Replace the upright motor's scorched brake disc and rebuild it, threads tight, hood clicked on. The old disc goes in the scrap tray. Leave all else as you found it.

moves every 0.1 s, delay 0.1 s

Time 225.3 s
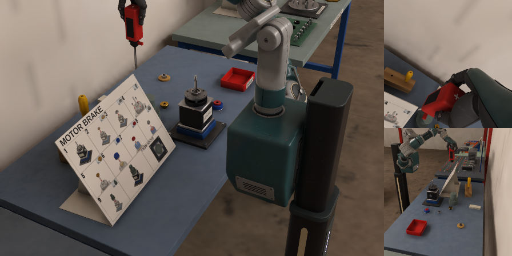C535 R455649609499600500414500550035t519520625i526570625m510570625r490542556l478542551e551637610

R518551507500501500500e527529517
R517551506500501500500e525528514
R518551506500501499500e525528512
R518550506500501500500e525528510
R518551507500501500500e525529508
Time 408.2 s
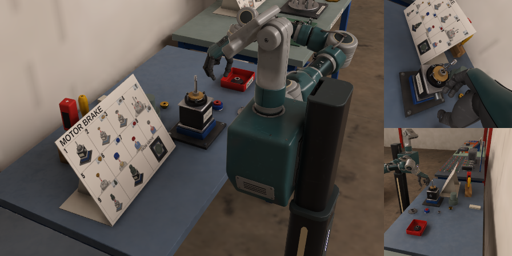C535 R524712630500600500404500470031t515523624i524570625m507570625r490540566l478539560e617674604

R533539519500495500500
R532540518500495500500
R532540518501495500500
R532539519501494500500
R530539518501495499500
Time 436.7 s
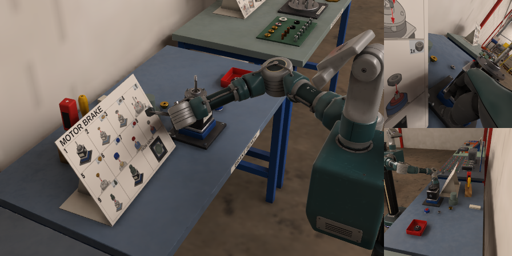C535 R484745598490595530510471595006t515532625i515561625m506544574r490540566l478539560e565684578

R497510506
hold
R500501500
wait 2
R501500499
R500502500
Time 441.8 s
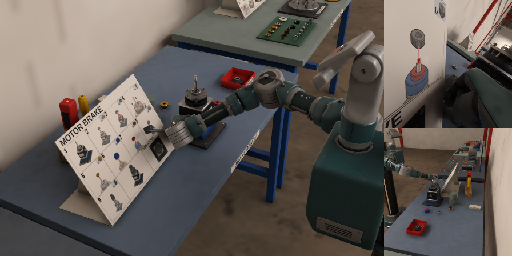C535 R482757603492590543511458590005t515532625i516561625m505542571r490537559l479538554e560692574

R501501500
R500501500
R500501501
R501499499
hold
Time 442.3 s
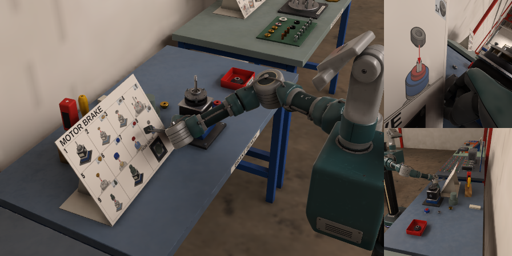C535 R482758603492590543511458590005t515531625i516561625m505542571r490537559l479538554e560692574

hold
R500499499
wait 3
R500500499
R500501498
hold
R500499499
hold
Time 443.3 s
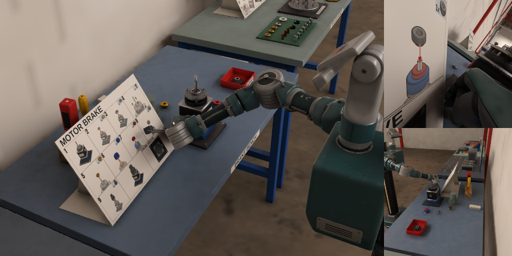C535 R482758603492590543511458590005t515532625i516561625m505542571r490537559l479538554e560692574

hold
R501499499
hold
hold
R500499498
R500499497
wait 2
R500499498
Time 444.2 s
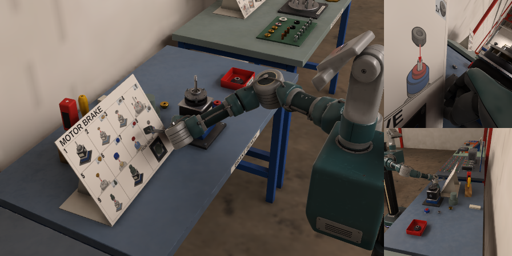C535 R482758603492590543511458590005t515532625i516561625m505542571r490537559l479538554e560692574

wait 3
R500500499
hold
R500501499
hold
R501499499
hold
hold
R500499499
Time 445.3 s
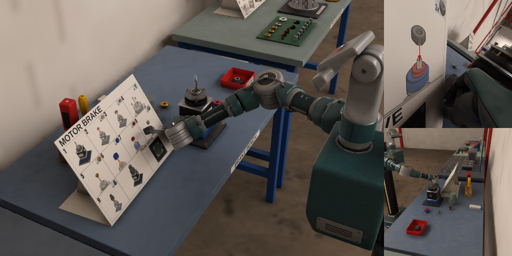C535 R482758603492590543511458590004t515532624i516561625m505542571r490537559l479538554e559692573

hold
hold
R500498498
R500497498
R500496498
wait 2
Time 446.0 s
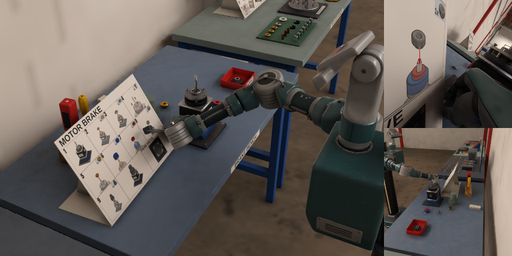C535 R482757602492590543511458590005t515532625i516561625m505542571r490537559l479538554e559692573

hold
R500500499
R499500499
hold
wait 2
Rt500506500i500495500m501501504r500503507l500502505
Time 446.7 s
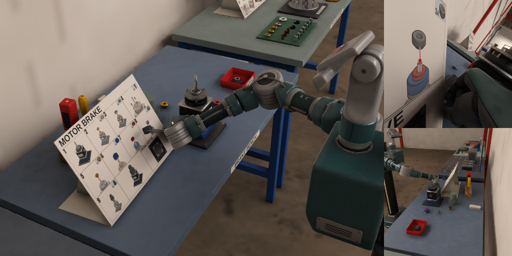C535 R482757602492590543511458590005t515532625i516561625m505542571r490537559l479538554e559692573

hold
Rt500506500i501495500
hold
Rt500504498i501495498m500500499
Rt501506498i501493498m500500497r500500497l500500498
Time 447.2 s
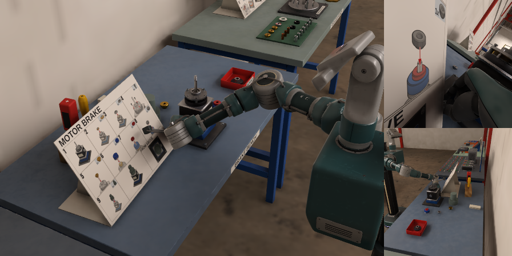C535 R482757602492590543511458590000t515537625i516558626m506543575r490540566l479539559e559692573

Rt501507498i501492498
Ri501493498m500500497r500500497l501500497
Rm500500497r500500497
Rm500500497l501501498
hold
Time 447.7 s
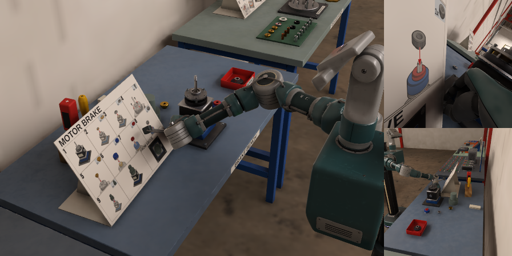C535 R482757602492590543511458590000t515537625i516556626m506543570r490540562l479540556e559692573

Rm500500497r500501498l500501498
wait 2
R501497498
R501494498
R502491497
R502490496
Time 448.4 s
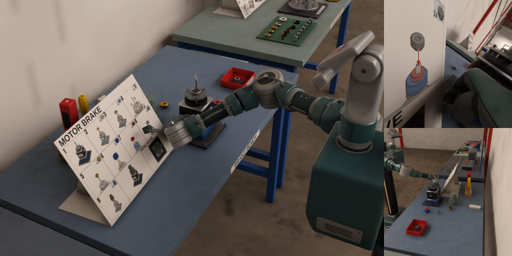C535 R482756602492590543511458590000t515537625i516556626m507544567r491541560l479541554e559692573

R503488496
R505487495m500501500r499501499
R506486494t499500500i499501501m500500508r499499507l500498506
R505488494t500503500i500499501
Ri500498501
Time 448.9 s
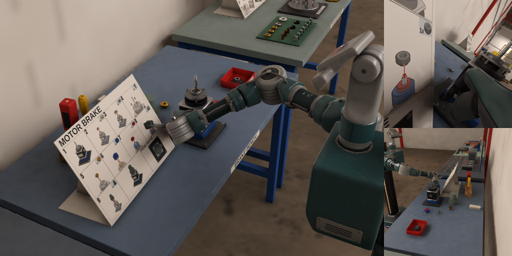C535 R483750600492590543511458590000t515540624i517553625m507544568r490541561l479540555e561689575

Rt500503499i500497499m500500501r500500501l500500501
Rt500506498i501493497m500500497r500500497l501501498
Ri501494498r500500498l501500498
R499501500499500500500t500502499i500498499m500500499
R498503500t500495500i499505500m500500502r500500501l500500501
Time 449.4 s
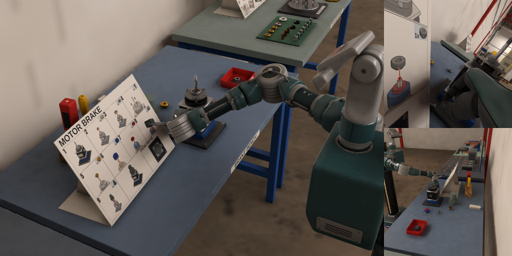C535 R484749600492590543511458590000t515541624i516552625m507543572r490540564l479539558e562688575

R497504501498500500500t500492500i499508500r500500502
R497504500498499500500l500500502
R497503501498499500500
R498504501498500501500
R498504501498500501500
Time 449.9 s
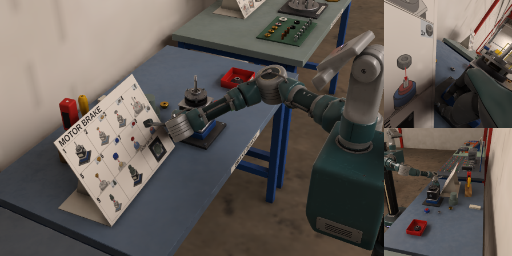C535 R482751600492591539511461592003t515534624i516560625m507543574r490540566l479539560e561689575

R498504500
R497503500499500500500
R498503501499500500500
R499504501
R500504501
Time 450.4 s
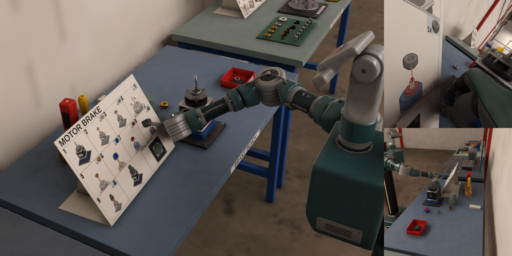C535 R481754601491593537511464593003t515534624i516560625m507543574r490540566l479539560e561691574

R500503500
R500502500
R500502500
hold
R500500499
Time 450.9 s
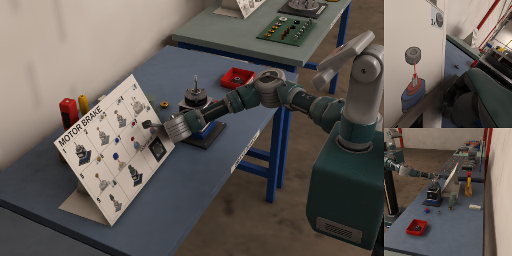C535 R481756602491593537511464593003t515534624i516560625m507543574r490540566l479539560e560692574

hold
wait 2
R501500499
hold
R501501500
R500501500
